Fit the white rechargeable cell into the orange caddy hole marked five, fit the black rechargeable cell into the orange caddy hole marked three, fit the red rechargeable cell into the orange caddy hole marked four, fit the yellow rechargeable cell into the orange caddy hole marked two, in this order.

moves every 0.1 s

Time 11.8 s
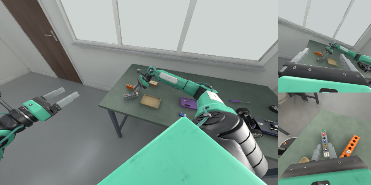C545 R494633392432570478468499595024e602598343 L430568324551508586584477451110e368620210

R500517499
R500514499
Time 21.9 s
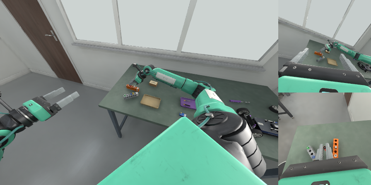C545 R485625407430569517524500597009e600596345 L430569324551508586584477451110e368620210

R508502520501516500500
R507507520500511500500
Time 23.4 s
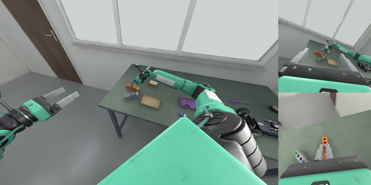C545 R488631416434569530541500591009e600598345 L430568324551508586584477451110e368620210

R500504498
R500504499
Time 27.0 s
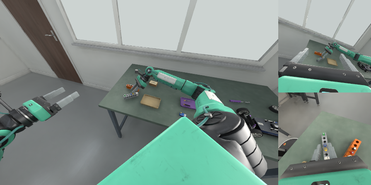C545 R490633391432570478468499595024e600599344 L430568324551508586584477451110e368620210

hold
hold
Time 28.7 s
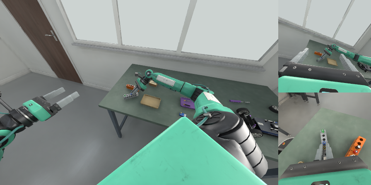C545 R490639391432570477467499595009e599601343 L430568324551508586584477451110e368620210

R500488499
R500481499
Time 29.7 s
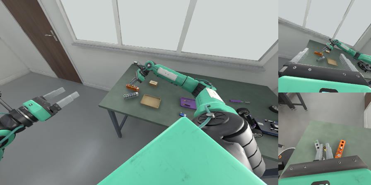C545 R487620401429570497495500600009e599594346 L430569324551508586584477451110e368620210

R492498522500517501500
R492500522500517500500
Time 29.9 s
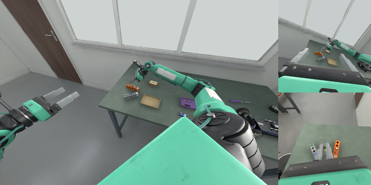C545 R485620406428570506508500600009e598595347 L430569324551508586584477451110e368620210

R492501523501518500500
R492504523501518500500
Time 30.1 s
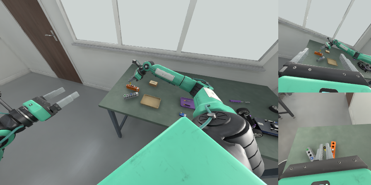C545 R483620411430570515521500598009e596595348 L430568324551508586584477451110e368620210

R493509522500518500500
R494515518500514500500
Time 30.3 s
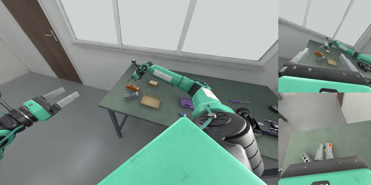C545 R482623417433570524534500594009e594596349 L430568324551508586584477451110e368620210

R496519513501508500500
R498518506501504500500
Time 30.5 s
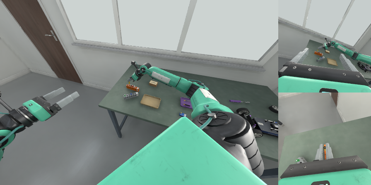C545 R481627420434570529540500592009e592598349 L430568324551508586584477451110e369620210

R500510502
R500503499
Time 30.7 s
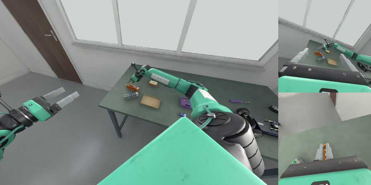C545 R481630421435569530542500591009e592599348 L430568324551508586584477451110e369620210

hold
hold
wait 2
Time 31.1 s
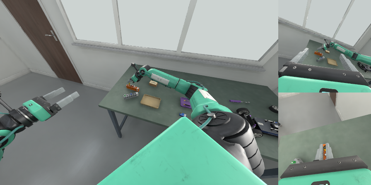C545 R481630421435569530542500591009e592599349 L430568324551508586584477451110e368620210

hold
R500500498
R499501497500500499500
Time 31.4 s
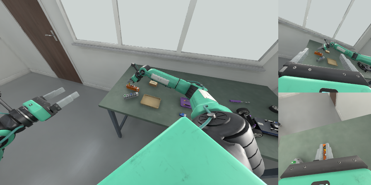C545 R481630420435570530542500591009e592599349 L430568324551508586584477451110e368620210

R499502497
R500503498
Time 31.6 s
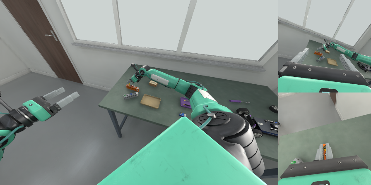C545 R480631420435570530542499591009e591599349 L430569324551508586584477451110e369620210

R501504498
R500504499
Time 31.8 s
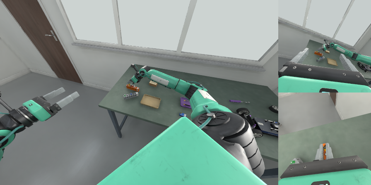C545 R480632420435570530542500591009e591600348 L430568324551508586584477451110e368620210

R500504499
R500504499
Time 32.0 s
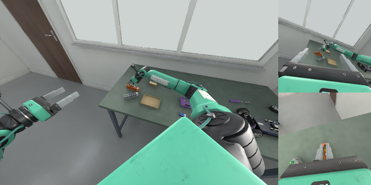C545 R480633420435570530542500591009e591600348 L430568324551508586584477451110e368620210

R500504499
R500505498
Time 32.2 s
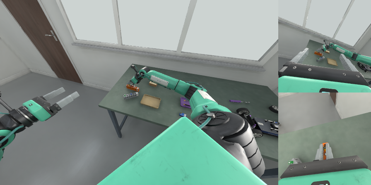C545 R480634420435570530542500591009e591601348 L430568324551508586584477451110e368620210

R501505498
R501504499
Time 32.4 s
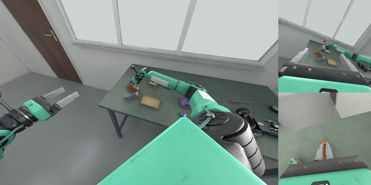C545 R480636420435570530542500591009e591601348 L430568324551508586584477451110e369620210

R500504499
R500504499
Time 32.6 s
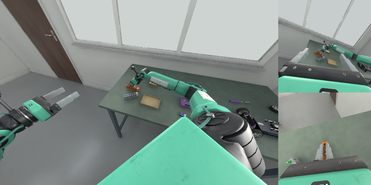C545 R480637420435570530541500591009e591601348 L430568324551508586584477451110e368620210

R500504499
R500504499
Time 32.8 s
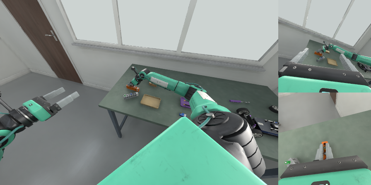C545 R480638420435570530542500591009e591602347 L430568324551508586584477451110e368620210

R500503499
hold
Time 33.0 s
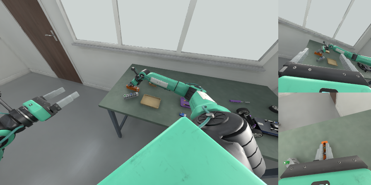C545 R480639420435570530542500591009e591602347 L430568324551508586584477451110e368620210

hold
R500500499500500500515
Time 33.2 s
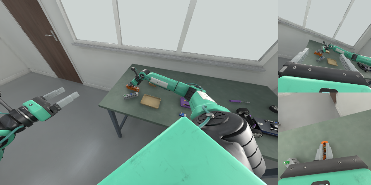C545 R480639420435570530542500591011e591602347 L430568324551508586584477451110e368620210

hold
R500499499
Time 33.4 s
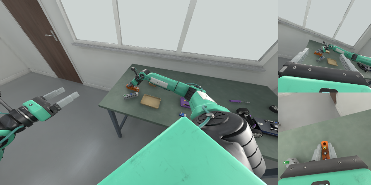C545 R480639420435570530542500591024e591602347 L430569324551508586584477451110e368620210

hold
R500494499
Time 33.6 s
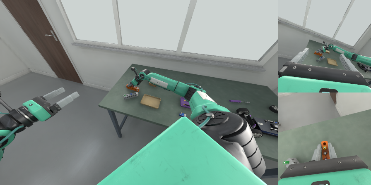C545 R480639420435570530542500591024e591602347 L430569324551508586584477451110e368620210

R500486499
R503475498
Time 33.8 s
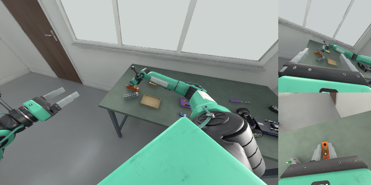C545 R480635420435570530541500591024e591601347 L430569324551508586584477451110e369620210

R508465496
R516459492
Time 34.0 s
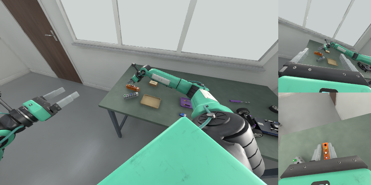C545 R483627419435570530542500591024e593599348 L430568324551508585584477451110e369620210

R524458489
R527460487
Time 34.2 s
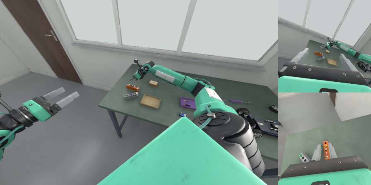C545 R489619416435570530542499591024e599594347 L430568324551508585584477451110e368620210

R526466487
R521474490
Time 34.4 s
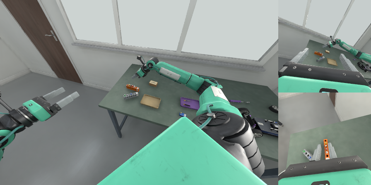C545 R494612414435570530542499591024e604589345 L430568324551508586584477451110e368620210

R513484493
R506491496
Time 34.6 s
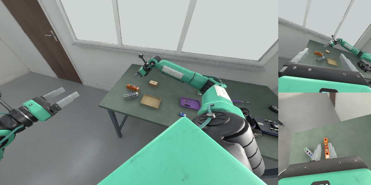C545 R496609413435570530542499591024e607587344 L430568324551508586584477451110e368620211

hold
hold
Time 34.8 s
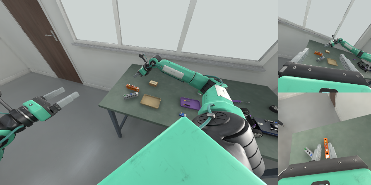C545 R496609413435570530542500591024e608586344 L430569324551508585584477451110e368620210

hold
hold
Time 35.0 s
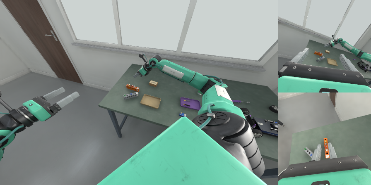C545 R496609413435570530541500591024e608586344 L430568324551508586584477451110e368620210

hold
hold
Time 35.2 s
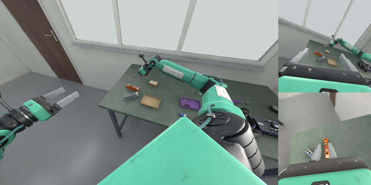C545 R496609413435570530541500591024e608586344 L430568324551508586584477451110e368620210

hold
hold
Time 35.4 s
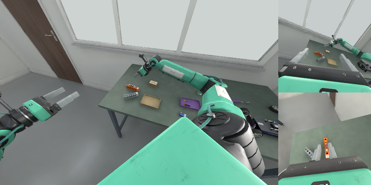C545 R496609413435570530541500591024e608586344 L430568324551508586584477451110e368620210

done
